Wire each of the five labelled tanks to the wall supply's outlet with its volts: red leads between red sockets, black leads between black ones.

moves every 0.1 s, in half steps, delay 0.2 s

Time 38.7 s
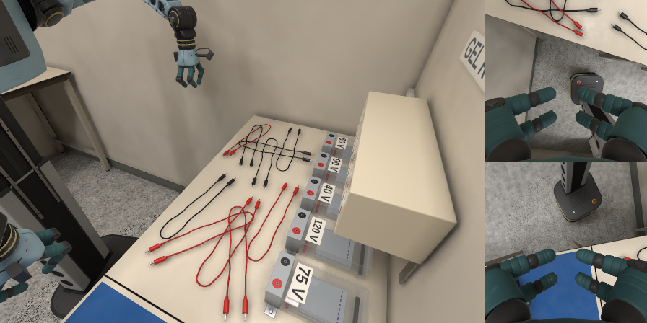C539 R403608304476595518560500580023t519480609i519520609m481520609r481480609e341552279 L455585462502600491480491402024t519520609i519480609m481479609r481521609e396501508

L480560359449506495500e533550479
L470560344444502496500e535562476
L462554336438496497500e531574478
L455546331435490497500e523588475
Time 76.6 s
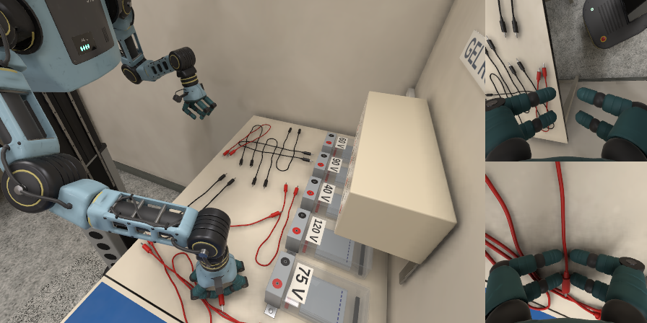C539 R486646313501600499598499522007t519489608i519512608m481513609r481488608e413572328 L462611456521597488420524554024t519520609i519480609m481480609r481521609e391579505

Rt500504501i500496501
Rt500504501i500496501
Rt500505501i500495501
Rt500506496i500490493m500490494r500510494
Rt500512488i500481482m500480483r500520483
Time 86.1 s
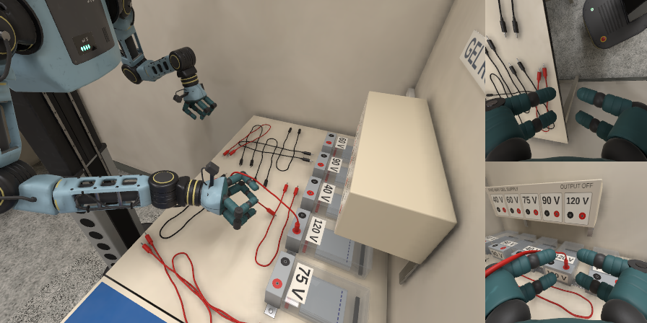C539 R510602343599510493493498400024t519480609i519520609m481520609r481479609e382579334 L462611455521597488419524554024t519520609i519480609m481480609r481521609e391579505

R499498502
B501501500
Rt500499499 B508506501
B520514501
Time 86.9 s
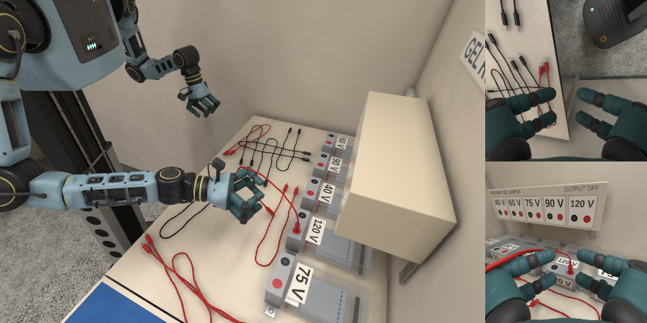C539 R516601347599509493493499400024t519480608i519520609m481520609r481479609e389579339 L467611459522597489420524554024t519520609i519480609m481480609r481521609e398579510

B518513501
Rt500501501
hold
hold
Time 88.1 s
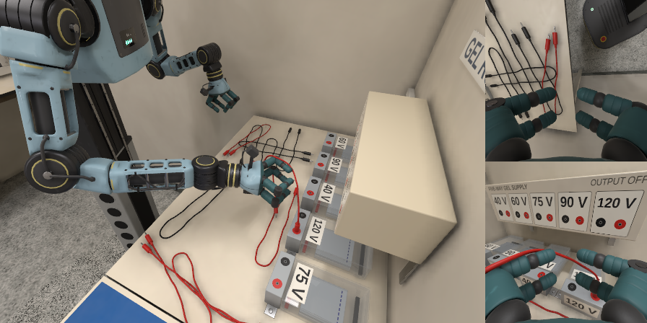C539 R531602357599510494494498400024t519480609i519520609m481520609r481479609e403579347 L482611469521597488419524554024t519520609i519480609m481480609r481521609e411579518

R502500504497498500500
R496504512489488502500
R493508522475474504500
R491514533458456506500e509472440
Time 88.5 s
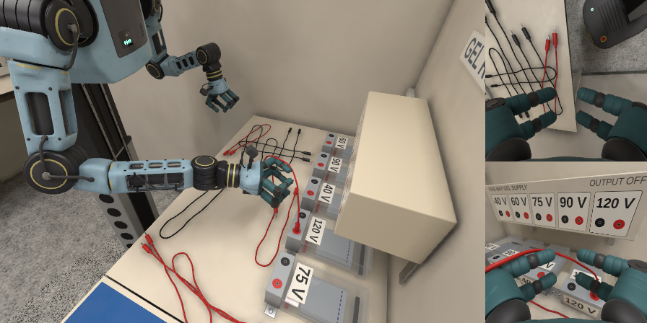C539 R531602357599509494494498400024t519480609i519520609m481520609r481479609e403579347 L482611469521597488419524554024t519520609i519480609m481480609r481521609e411579518

R490516537446446510500e524456416
R490520537439438512500e531446411
R488522536435438514500e534448420
R488524533434436516500e539452437
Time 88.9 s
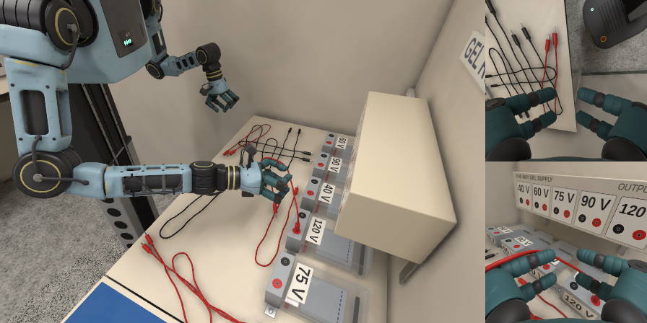C539 R531603361599512508511482402024t519480609i519520609m481520609r481479609e405576339 L482611469521597488419524554024t519520609i519480609m481480609r481521609e411579518

R485524534431438516500
R486524532431438516500e543466465
R485526531433438517500e547470473
R485528527433438517500e555472479
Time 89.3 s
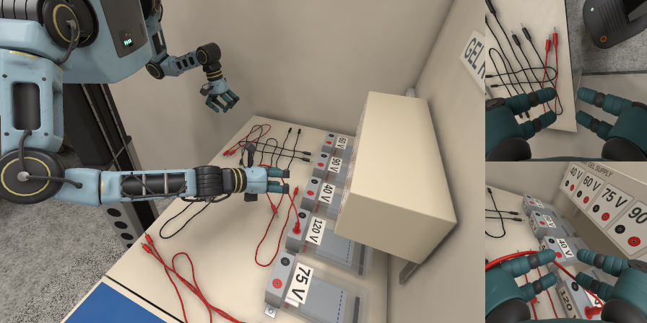C539 R529608368589528536545450426024t519480609i519520609m481520609r481479609e411567328 L482611469521597489419524554024t519520609i519480609m481480609r481521609e411579518

R485530524434438519500e561476485
R486532519433438520500
R485534517433438523500
R486534512432440525500
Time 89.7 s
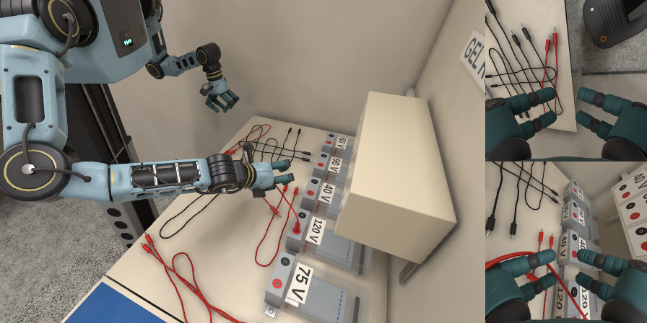C539 R526614373567556549572434479024t519480609i519520609m481520609r481479609e419563324 L482611469521597489419524554024t519520609i519480609m481480609r481521609e411579518

R487536508434440526500
R488538503433442527500t500498501
R487540501434444533500r500501500
R490542500435454541500
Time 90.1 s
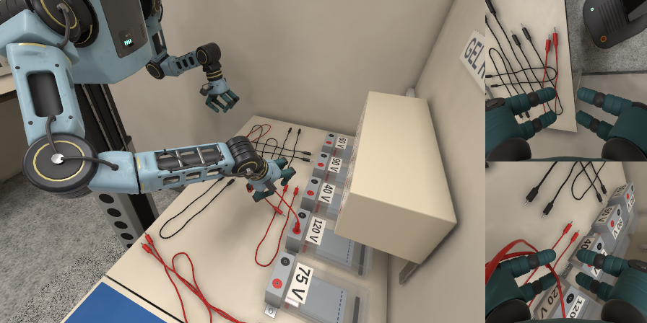C539 R523622374541582540578446532024t519480609i519520609m481520609r481479609e431560325 L482611469521597489419524554024t519520609i519480609m481480609r481521609e411579518

R493546500438464547500
R496558502453480540500r500502500
R495566504470490528500
R495552506
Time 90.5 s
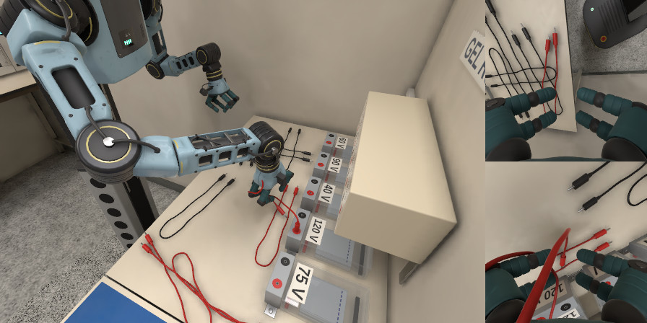C539 R521630373512598513571482568024t519480609i519520609m481520609r481479609e446559334 L482611469521597489419524554024t519520609i519480609m481480609r481521609e411579518

Rr500503500
R494510508
hold
hold
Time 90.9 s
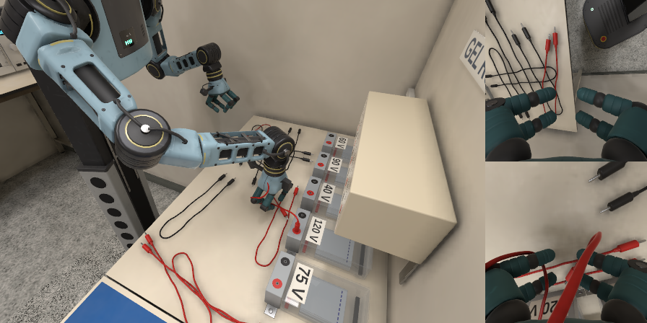C539 R521638372500600500568500573025t519479609i519520609m481520609r481480609e453561343 L482611469521597489419524554024t519520609i519480609m481480609r481521609e411579518

hold
R512488477t500500501
R527474450
R539464427
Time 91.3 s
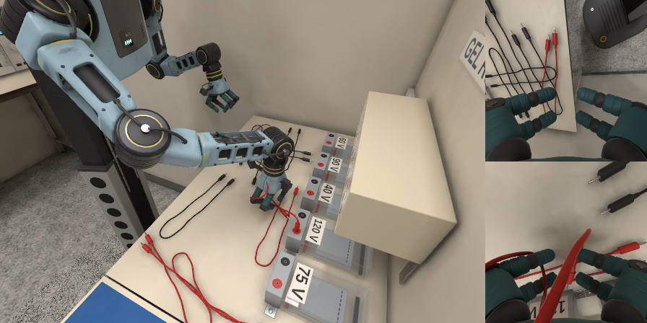C539 R521639372500600500569500573025t519479609i519520609m481520609r481481609e453561344 L482611469521597489419524554024t519520609i519480609m481480609r481521609e411579518

R541460421t500501499r500499499
R542460419t500501499r500499500
R538462424
R526472447r500499500
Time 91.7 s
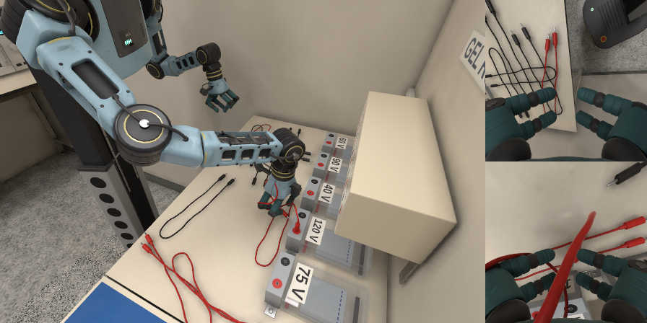C539 R525635364500600501569500573025t519479610i519520609m481520609r481481609e456557342 L482611469521597488419524554024t519520609i519480609m481480609r481521609e411579518

R514486471
hold
hold
hold
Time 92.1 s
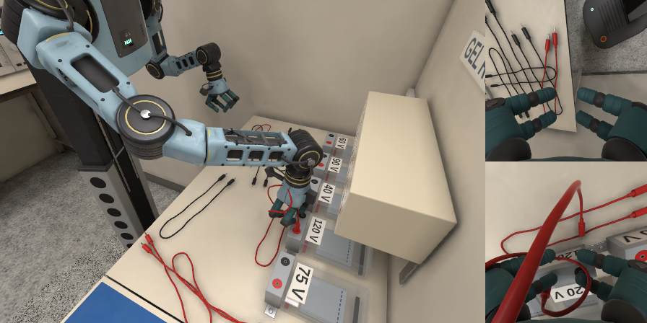C539 R532629352500600501569499573024t519480609i519520609m481520609r481480609e458554342 L482611469521597488419524554024t519520609i519480609m481480609r481521609e411579518

hold
hold
hold
R486492522499488502500
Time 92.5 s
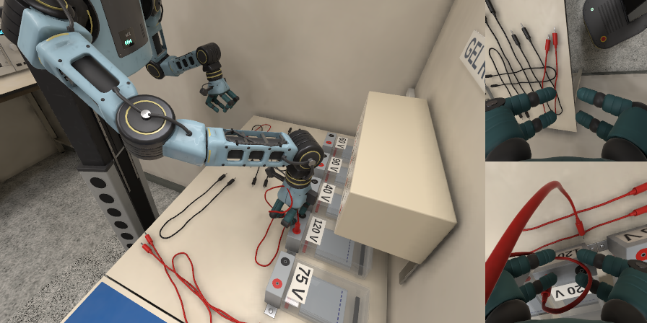C539 R532629352500600501569499573024t519480609i519520609m481520609r481480609e458554342 L482611469521597488419524554024t519520609i519480609m481480609r481521609e411579518

R474490545499474502500
R459504569499456502500
R454524576500448500500
R464552563500458500500
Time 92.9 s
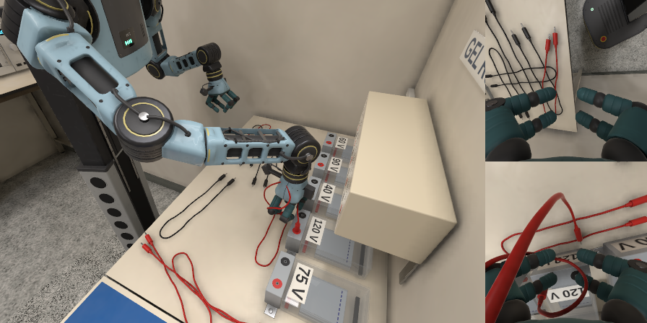C539 R531628355500600500564500577024t519480609i519520609m481520609r481480609e457554341 L482611469521597489419524554024t519520609i519480609m481480609r481521609e411579518

R478568541500476500500
R489554519
R494530508
hold
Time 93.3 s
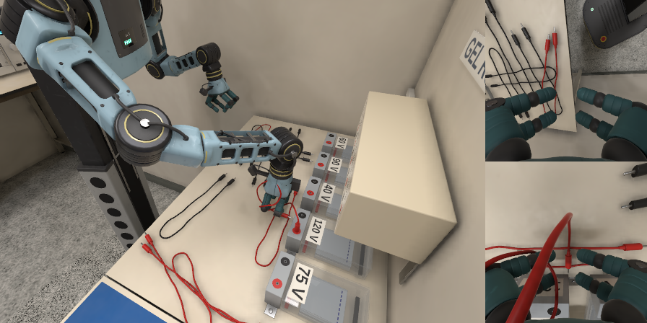C539 R524637366500600499543501590024t519480609i519520609m481520609r481480609e455558342 L482611469521597488419524554024t519520609i519480609m481480609r481521609e411579518

hold
hold
hold
R498506503501504498500
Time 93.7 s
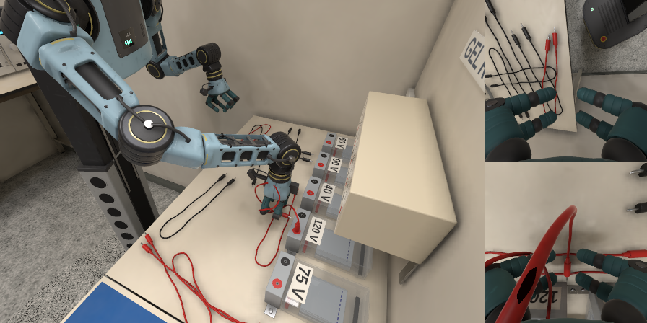C539 R524639366500600499543501590024t519480609i519520609m481520609r481480609e455559344 L482611469521597488419524554024t519520609i519480609m481480609r481521609e411579518

R498516506501508498500
R498528506
R499532504
R499530502500502500500
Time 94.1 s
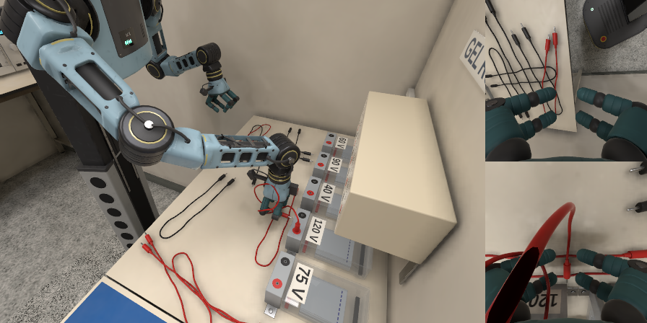C539 R524641367500600500545500589024t519480609i519520609m481520609r481480609e455560344 L482611469521597488419524554024t519520609i519480609m481480609r481521609e411579518

R497524500
hold
hold
R497502500
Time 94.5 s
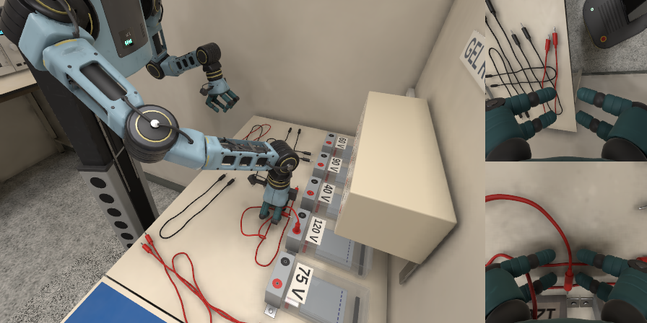C539 R524646367500600500546500589024t519480609i519520609m481520609r481480609e456561348 L482611469521597488419524554024t519520609i519480609m481480609r481521609e411579518

hold
hold
R497504500t500505500i500495500m500495500r500505500
R497508500
hold
